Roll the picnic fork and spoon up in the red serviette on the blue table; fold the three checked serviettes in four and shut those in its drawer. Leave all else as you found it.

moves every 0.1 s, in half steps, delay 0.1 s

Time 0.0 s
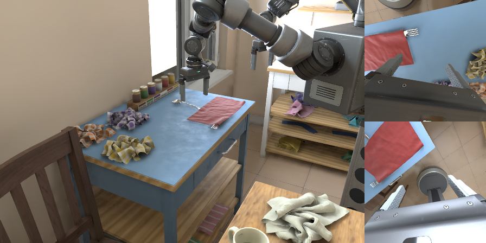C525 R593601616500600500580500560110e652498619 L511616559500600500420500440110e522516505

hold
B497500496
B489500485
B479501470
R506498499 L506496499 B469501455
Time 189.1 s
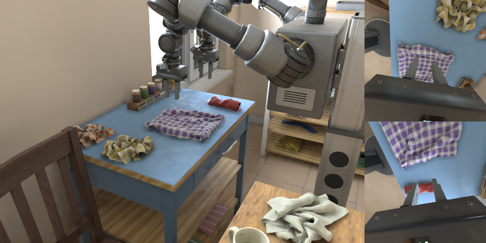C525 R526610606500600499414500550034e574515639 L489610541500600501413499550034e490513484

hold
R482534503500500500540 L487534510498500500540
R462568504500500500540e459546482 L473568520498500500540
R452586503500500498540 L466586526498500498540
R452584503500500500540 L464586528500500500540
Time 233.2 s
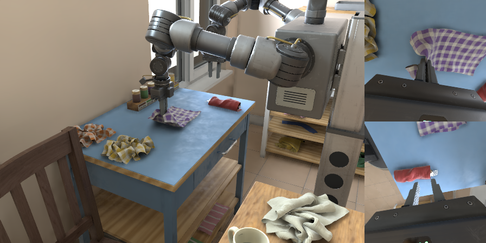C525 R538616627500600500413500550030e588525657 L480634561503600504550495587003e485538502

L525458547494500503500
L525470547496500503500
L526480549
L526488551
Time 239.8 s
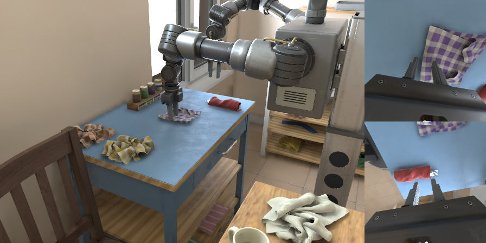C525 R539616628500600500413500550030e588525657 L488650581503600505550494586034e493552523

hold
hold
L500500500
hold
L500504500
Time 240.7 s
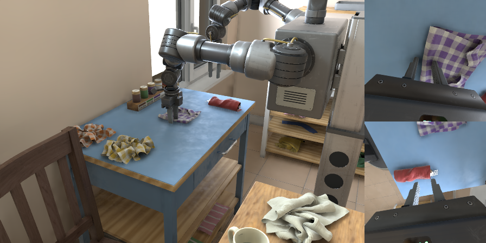C525 R539616628500600500413500550030e588525657 L488653581503600505550494586034e493555524

hold
L500506500500500500494
L500506502
L502504502500500500489
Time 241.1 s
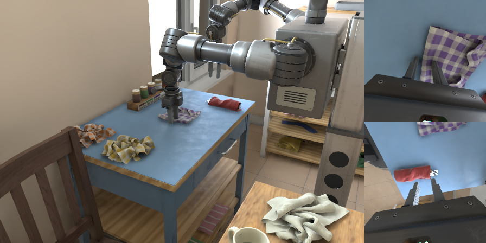C525 R539616627500600500413500550030e588525657 L488653581502600505550495586034e493555524

L502504502
L500504500500500500494
L502506500
L502506500500500500494
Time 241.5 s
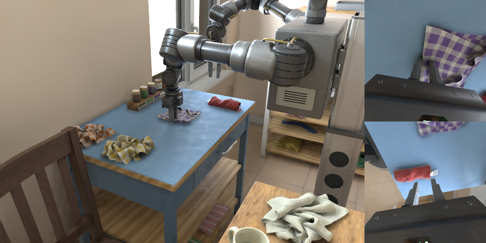C525 R539616628500600500413500550030e588525657 L488653582502600505550494586018e494555524

L502506502
L503506504500500500493
L503504504500500498493
hold
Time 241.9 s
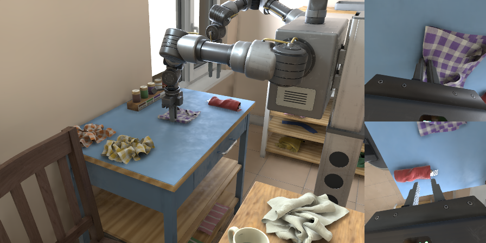C525 R539616627500600500413500550030e588525657 L488653582502600505550495586010e494555524

hold
L503506504
hold
L503504504
hold
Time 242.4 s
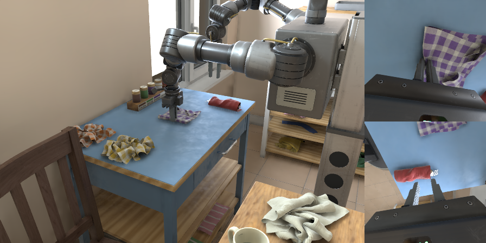C525 R539616627500600500413500550030e588525657 L489653582503600505550494586007e494555524

hold
hold
L500490502
L500478502
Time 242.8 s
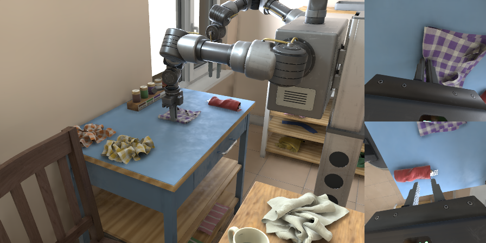C525 R539616627500600500413500550030e588525657 L489653582503600505550494586006e494555524

L502472502500500500495
L502468502498500502500
L500460500
L500450500496500501500
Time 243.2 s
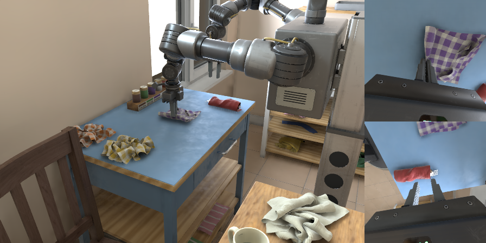C525 R539616628500600500413500550030e588525657 L489646583502600504550495586003e494551524

L500446498494500501500
L500444500496500503500
L502448500496500503500
L500446498496500503500
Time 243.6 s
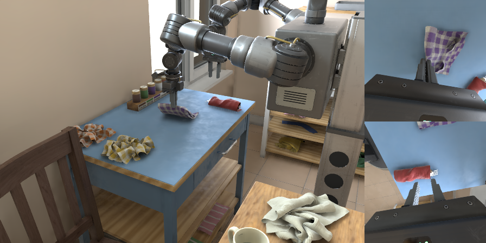C525 R539616628500600500413500550030e588525657 L489635583501600502550498586003e495544524

L497448494
L494450489498500500500
L494452487
L494450487
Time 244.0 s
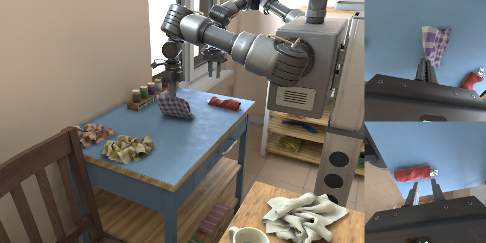C525 R539616628500600500413500550030e588525657 L488625582500600500550500587003e496536523

L494450487
L494450487
L496452486e506462485
L496456486e510458486
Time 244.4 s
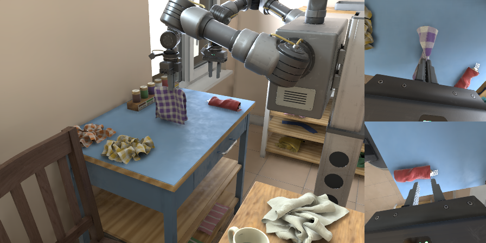C525 R539616628500600500413500550030e588525657 L487613578500600500550500586003e496529520

L497472492
hold
hold
hold
